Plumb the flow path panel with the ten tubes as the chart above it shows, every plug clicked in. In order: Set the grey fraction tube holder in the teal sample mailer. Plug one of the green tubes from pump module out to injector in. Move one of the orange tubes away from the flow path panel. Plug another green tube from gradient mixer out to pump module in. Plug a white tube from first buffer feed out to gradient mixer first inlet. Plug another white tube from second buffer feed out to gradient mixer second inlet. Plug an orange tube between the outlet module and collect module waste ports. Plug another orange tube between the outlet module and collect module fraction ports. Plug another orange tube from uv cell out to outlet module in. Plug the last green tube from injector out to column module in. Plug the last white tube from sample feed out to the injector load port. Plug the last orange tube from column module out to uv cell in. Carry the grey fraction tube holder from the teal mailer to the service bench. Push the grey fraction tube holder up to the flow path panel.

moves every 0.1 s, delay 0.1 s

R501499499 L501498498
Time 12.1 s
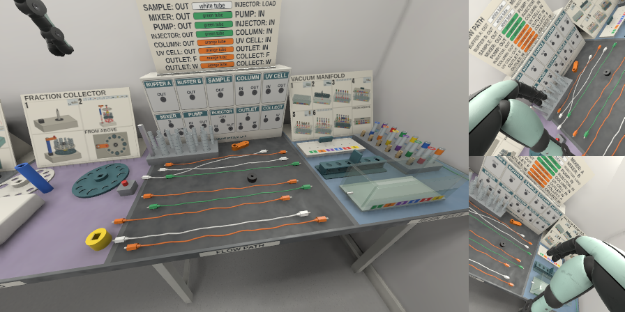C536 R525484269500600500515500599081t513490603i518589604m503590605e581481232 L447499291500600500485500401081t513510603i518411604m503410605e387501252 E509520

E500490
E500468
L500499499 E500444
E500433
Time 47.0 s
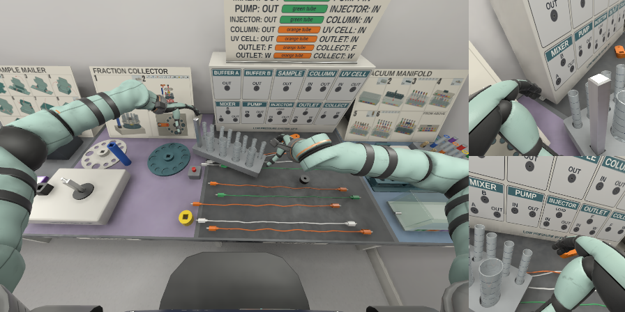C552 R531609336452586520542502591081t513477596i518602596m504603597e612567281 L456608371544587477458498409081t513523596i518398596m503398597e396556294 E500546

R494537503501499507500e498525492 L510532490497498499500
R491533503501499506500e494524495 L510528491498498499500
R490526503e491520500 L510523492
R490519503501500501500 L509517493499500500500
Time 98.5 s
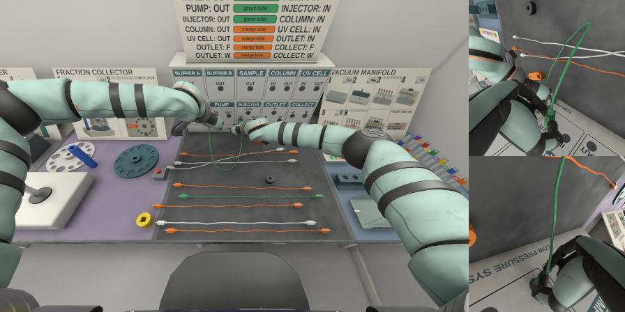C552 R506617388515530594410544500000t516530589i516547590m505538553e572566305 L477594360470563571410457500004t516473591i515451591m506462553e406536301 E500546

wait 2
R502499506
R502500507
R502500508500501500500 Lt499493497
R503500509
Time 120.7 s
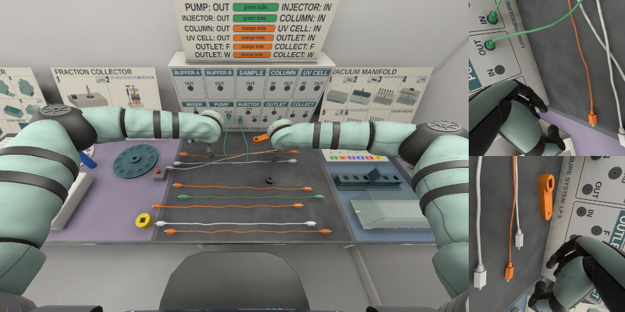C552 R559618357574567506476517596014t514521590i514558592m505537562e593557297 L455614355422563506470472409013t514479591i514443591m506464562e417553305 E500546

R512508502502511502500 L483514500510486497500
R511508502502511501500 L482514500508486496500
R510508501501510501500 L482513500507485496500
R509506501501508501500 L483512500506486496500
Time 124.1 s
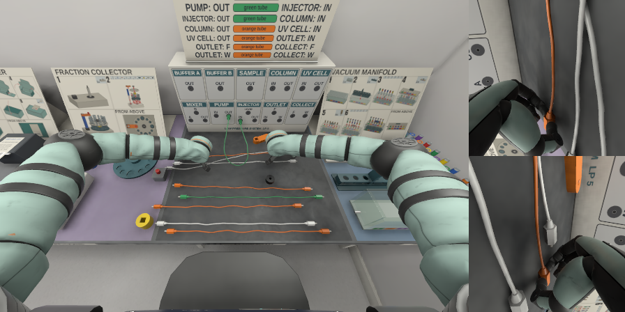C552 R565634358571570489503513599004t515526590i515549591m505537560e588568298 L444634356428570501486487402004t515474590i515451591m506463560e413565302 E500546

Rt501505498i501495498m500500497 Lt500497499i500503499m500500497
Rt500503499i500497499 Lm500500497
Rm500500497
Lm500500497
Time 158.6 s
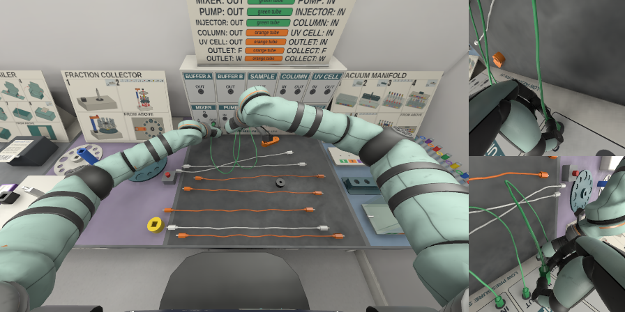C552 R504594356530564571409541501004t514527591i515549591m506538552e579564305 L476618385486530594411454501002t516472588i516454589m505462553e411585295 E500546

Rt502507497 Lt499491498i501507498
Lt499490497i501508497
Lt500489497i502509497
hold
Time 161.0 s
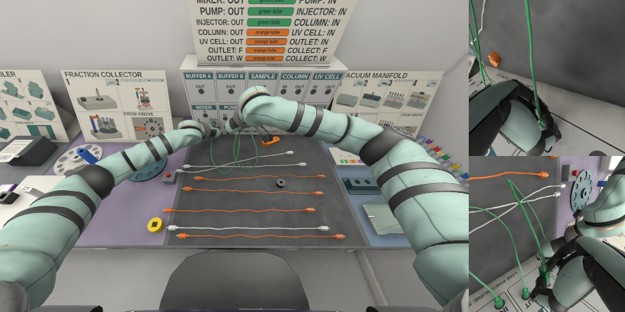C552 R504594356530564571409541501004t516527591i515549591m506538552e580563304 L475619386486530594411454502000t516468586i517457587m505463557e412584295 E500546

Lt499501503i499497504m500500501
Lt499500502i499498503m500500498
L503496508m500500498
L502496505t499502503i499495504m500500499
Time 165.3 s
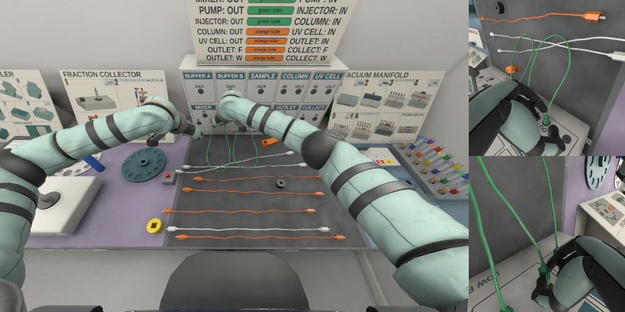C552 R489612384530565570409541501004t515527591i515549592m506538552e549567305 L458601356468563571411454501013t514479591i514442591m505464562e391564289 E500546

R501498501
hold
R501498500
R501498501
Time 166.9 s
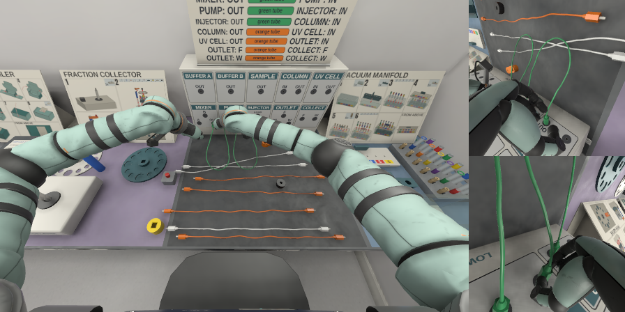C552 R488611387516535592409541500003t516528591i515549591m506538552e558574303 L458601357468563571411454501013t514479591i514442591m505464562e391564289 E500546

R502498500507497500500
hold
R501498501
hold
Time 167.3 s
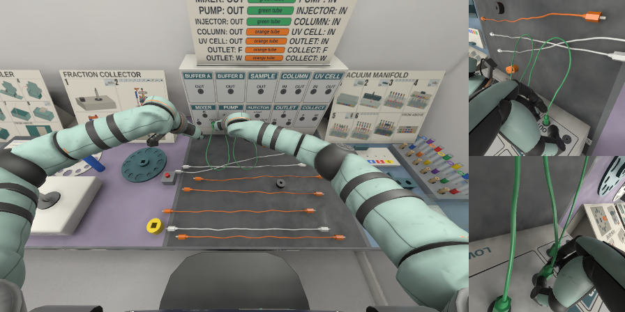C552 R488611387515531594409541501003t516528591i515549591m506538552e560576302 L458601357468563571411454501013t514479591i514442591m505464562e391564289 E500546

Rt501518489i504484489m500500501
R502498501t502525483i505479483
R502498501500499500500t502525482i506478482
R502499502t502526482i506477482
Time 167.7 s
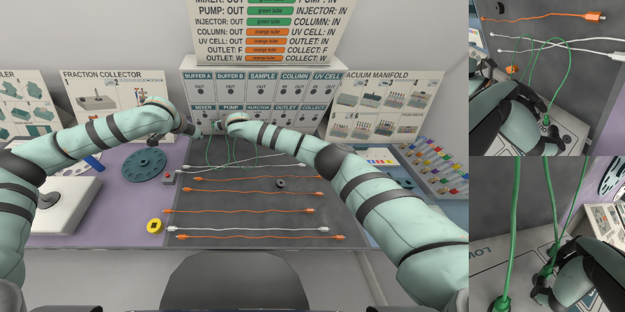C552 R488611387514531594409541500003t517528591i515549591m506538553e560576303 L458601357468563571411454501013t514479591i514442591m505464562e391564289 E500546

R502499503
R502499504
R503499505
R503499505
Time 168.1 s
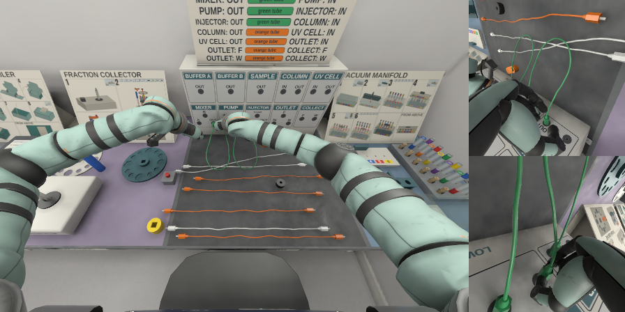C552 R488611388514531594409541500003t517528591i515549591m506538553e559576303 L458601357468563571411454501013t514479591i514442591m505464562e391564290 E500546

R503499506500500499500
R503499506500500493500
R503500507500501485500
R503500507500501482500
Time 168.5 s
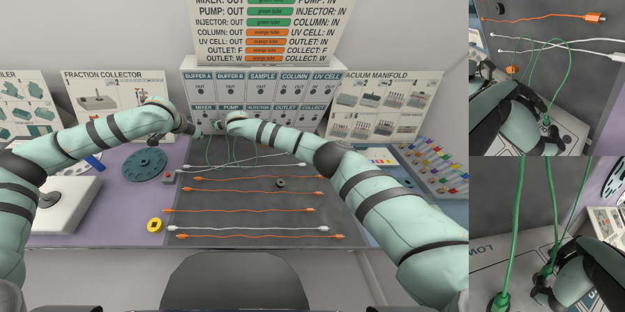C552 R488611389518529594416554500003t517528591i515549591m506538553e557573304 L458601357468563571411454501013t514479591i514442591m505464562e391564290 E500546

R502500506500500482500
R503499505500500481500
R503499505500500482500
R503499505500501489500
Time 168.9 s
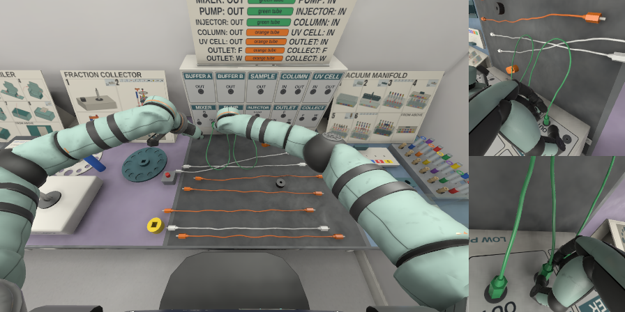C552 R489611389524524594431572499003t517528591i515549591m506538553e549569305 L458601357468563571411454500013t514479591i514442591m505464562e391564290 E500546

hold
L501499500
hold
R501499500500500500500
hold
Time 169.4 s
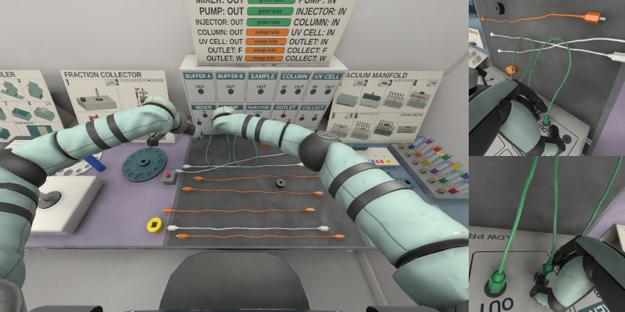C552 R489611389525523594433574500003t517528591i515549591m506538553e548568305 L458601357468563571411454501013t514479591i514442591m505464562e391564290 E500546

Rt501526481i506477481
hold
R501498499
hold
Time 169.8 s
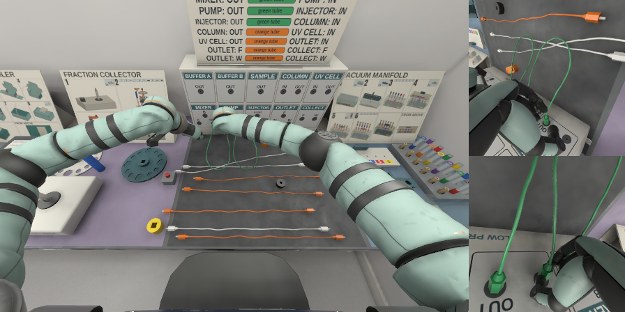C552 R488611388525523594433574500003t517528591i515549592m506538553e548568305 L458601356468563571411454501013t514479591i514442591m505464562e391564289 E500546

hold
hold
R501498498
hold
hold
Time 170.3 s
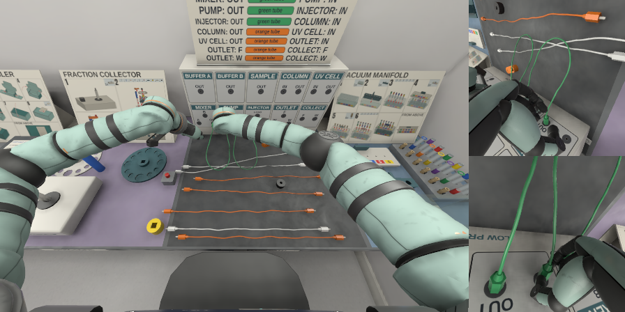C552 R488611387525523594433574500003t517528591i515549592m506538553e549568304 L458601356468563571411454501013t514479591i514442591m505464562e391564289 E500546

R501498499
hold
Rt499516490i503485490
Rt500502499i500498499
Rt500499500i500501500
Rt500498500i499502500
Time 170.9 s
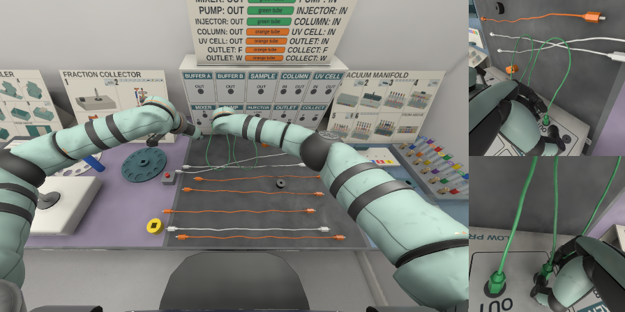C552 R488611387525523594433574500004t517527591i515550592m506538553e549568304 L458601356468563571411454501013t514479591i514442591m505464562e391564289 E500546

Rt500497500i500502500
Rt500497500i500502500
Rt499495500i499505500m500499503
Rt498497500m500500505
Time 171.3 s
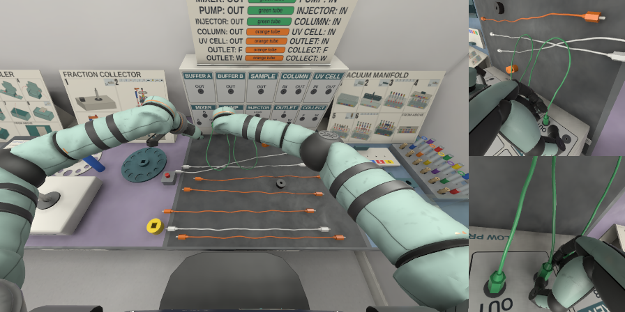C552 R488611387525523594433574500009t517524591i515553592m506537554e549568304 L458601356468563571411454501013t514479591i514442591m505464562e391564289 E500546

Rt498499499m500500505
Rm500500505
Rm500499504
Rm500499503
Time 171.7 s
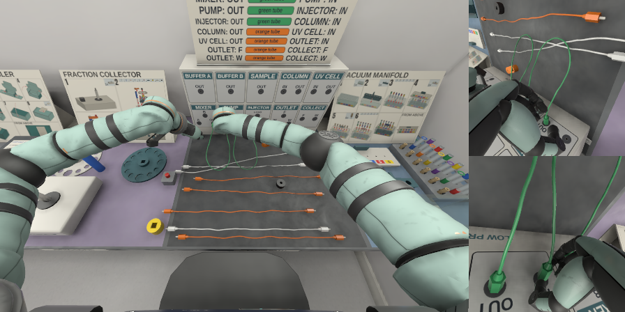C552 R488611387525523594433574500011t515523590i514556592m506537560e549568304 L458601356468563571411454501013t514479591i514442591m505464562e391564289 E500546

R501499500m500500502
R503499502500500502500
R503499502500500504500
R502498498500500506500
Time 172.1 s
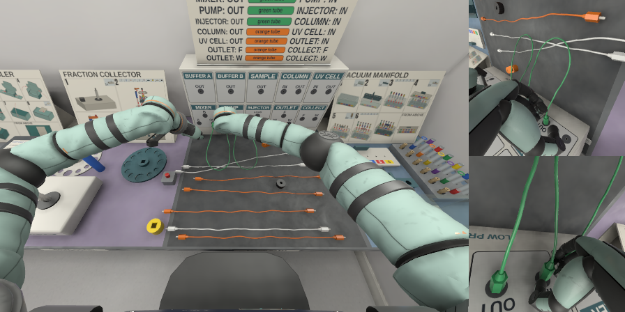C552 R489611388525524594431572499011t515523590i514556592m506537562e549569304 L458601356468563571411454501013t514479591i514442591m505464562e391564289 E500546

R502498494500500508500
R502498491500500512500
R502498489501500514500
R502497489501500515500
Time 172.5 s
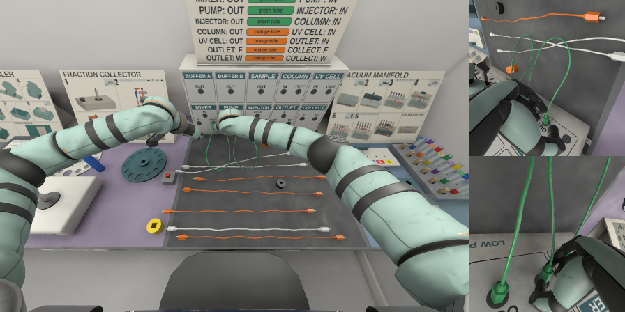C552 R489611385520528594418558500011t515523590i514556592m506537562e556572304 L458601356468563571411454501013t514479591i514442591m505464562e391564289 E500546

R501498490500501514500
R501498492500500512500
R501498493501500510500
R501498495501500507500
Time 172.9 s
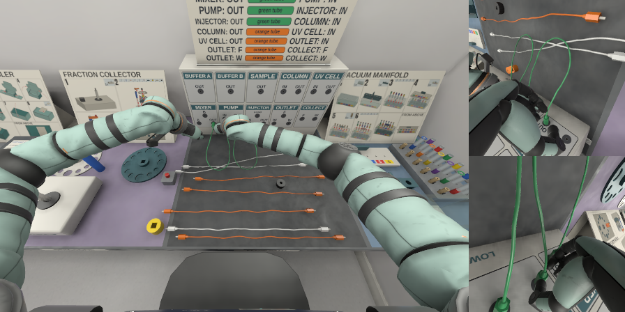C552 R489611382516531594410544501011t515523590i514556592m506537562e562577302 L458601356468563571411454501013t514479591i514442591m505464562e391564289 E500546

R501499497500500504500
R501499498
hold
hold
R501500499t500502500i501497499
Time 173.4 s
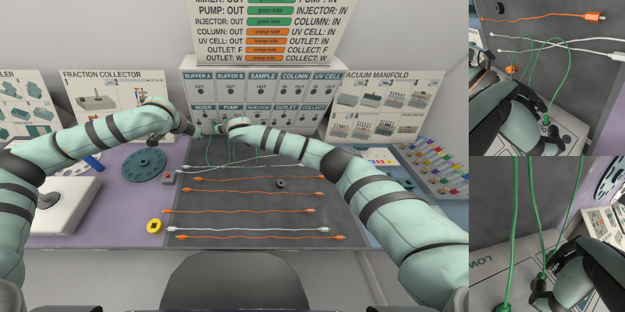C552 R489611382515531594409541501011t515523590i514556592m506537562e563578301 L458601356468563571411454501013t514479591i514442591m505464562e391564289 E500546

R501501499t500505500i501494499
hold
Ri500496500
R501498499
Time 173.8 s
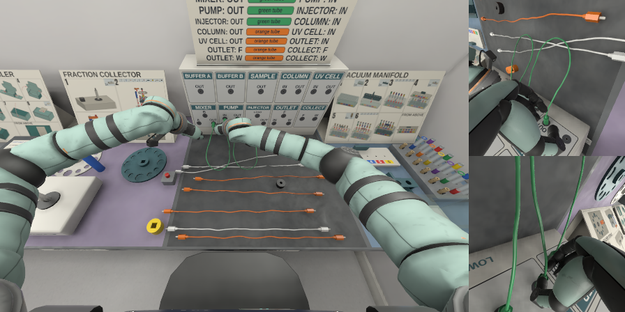C552 R489612382515531594409541501003t515528590i515550591m506537562e563578301 L458601356468563571411454501013t514479591i514442591m505464562e391564289 E500546

R501498500t500501500
R501498502t500501500
R500498502t500498500i500499500
R500497501t500502498i501495498m500500499
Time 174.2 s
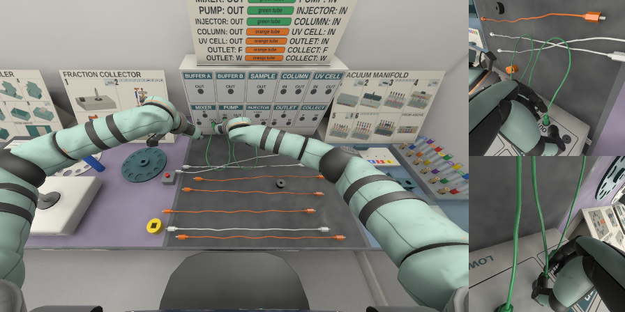C552 R489612383514531594409541501002t515528590i515549591m506537562e563578301 L458601356468563571411454501013t514479591i514442591m505464562e391564289 E500546

R500496501t501507496i502491495m500500497
R501496501t501511495i502490494
R501497501t500509497i501491496m500500497
R501498502t500508497i501492497m500500497
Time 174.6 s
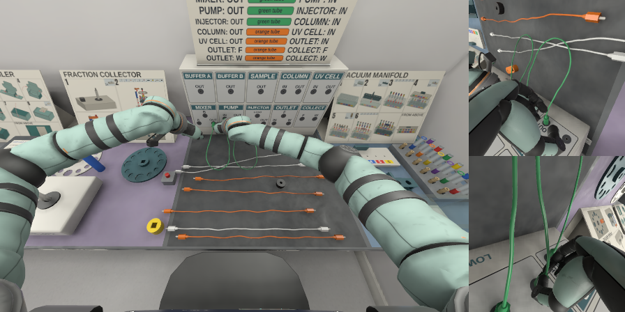C552 R488611383514531594409541501000t515529589i516546590m506537559e562577302 L458601356468563571411454501013t514479591i514442591m505464562e391564289 E500546

R502498504t500506497i501493497
R502499506t500505498i501495498m500500497
R502500507t500503499i501497499
Rt499503500i500498500m500500498
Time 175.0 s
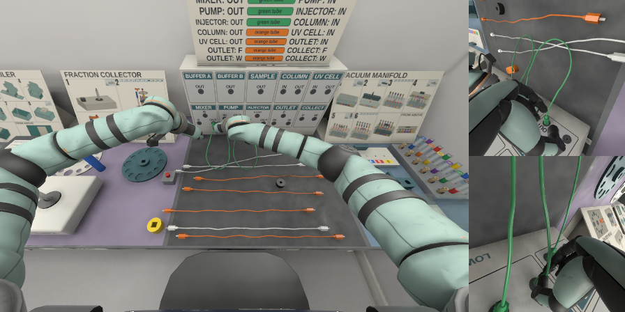C552 R488611384514531594409541500001t516528589i516546590m506537556e562577303 L458601357468562571411454500013t514479591i514442591m505464562e391564290 E500546

Rm500500498
Rt499505499i500497499
Ri501496499m500501498
Rt500506499
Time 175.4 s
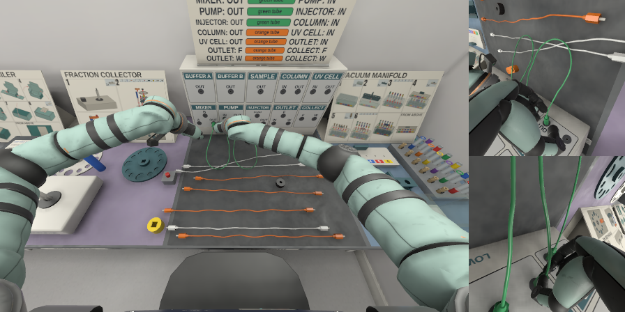C552 R488611384514531594409541500001t516528589i516546590m506537553e562577303 L458601357468563571411454501013t514479591i514442591m505464562e391564290 E500546

Rt500507498i501494498
hold
hold
hold
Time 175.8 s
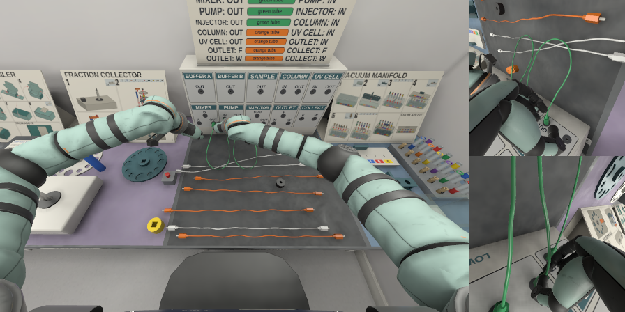C552 R488611384514531594409541500001t516528589i516546590m506538553e562577303 L458601357468563571411454501013t514479591i514442591m505464562e391564290 E500546

R503500507
R503500508
R503500509
R503500510i501493498
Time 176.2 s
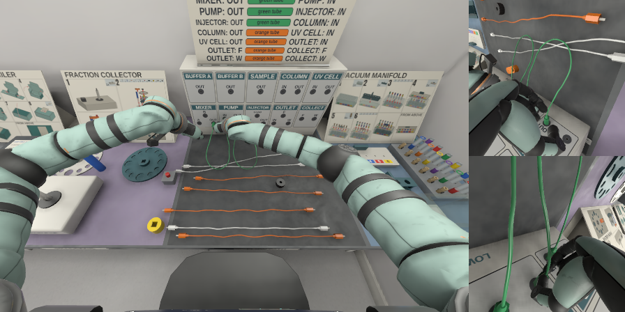C552 R488611385514531594409540500001t516528588i516546589m506538553e561577303 L458601357468562571411454500013t514479591i514442591m505464562e391564291 E500546

R504501511t500508498
R504501511t500510497i501492497
R504501512
R504501513t500511497i502491497
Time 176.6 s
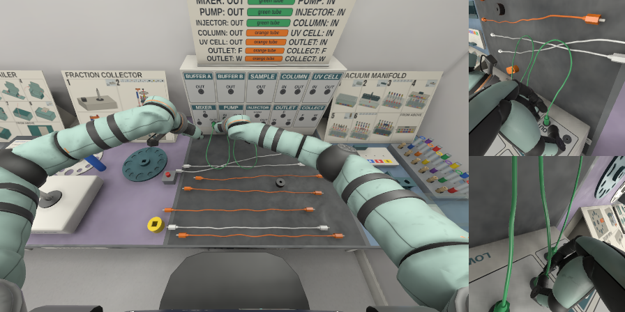C552 R488611386514531594409540500002t516528588i516546589m506538553e561577304 L458601357468562571411454500013t514479591i514442591m505464562e391564291 E500546

Rt500512496i502490496
Rt500513496i502489496
hold
Rt500514495
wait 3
R503502513
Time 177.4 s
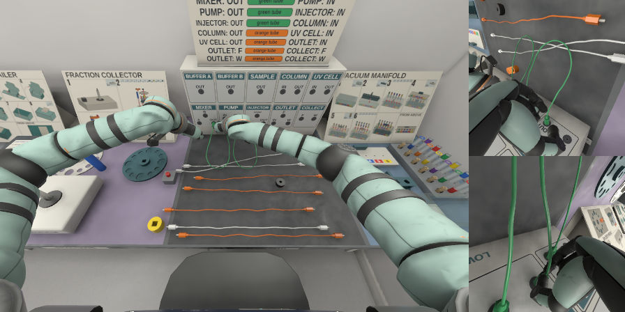C552 R488611386514531594409540500002t516528588i516546589m506538553e561577304 L458601358468562571411454500013t514479591i514442591m505464562e391564291 E500546

hold
Rt500513495
R505501510t500511496i502490496
Rt499511497i501491497
